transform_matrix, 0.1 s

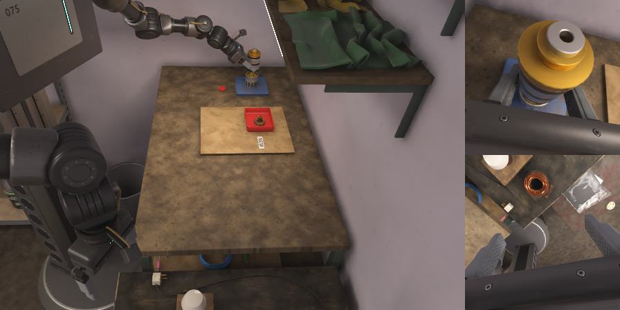R 539 -332 285, 0 0 -100, 0 -100 0, 110. L 377 817 117, 69 37 -63, 47 -88 0, 58. Base. Camera 880 -578 929, -28 68 -68, 91 42 4
right matrix: 1.000 0.001 -0.001 0.539 0.001 -1.000 -0.001 -0.332 -0.001 0.001 -1.000 0.285; gripper: 0.110
left matrix: 0.553 0.474 0.685 0.377 0.301 -0.881 0.366 0.817 0.777 0.004 -0.630 0.117; gripper: 0.058
base: 0.000 0.000 0.000

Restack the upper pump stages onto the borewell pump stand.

right matrix: 1.000 0.001 0.000 0.538 0.001 -1.000 0.000 -0.333 0.000 0.000 -1.000 0.285
left matrix: 0.551 0.473 0.687 0.376 0.298 -0.881 0.367 0.815 0.779 0.002 -0.627 0.116; gripper: 0.048
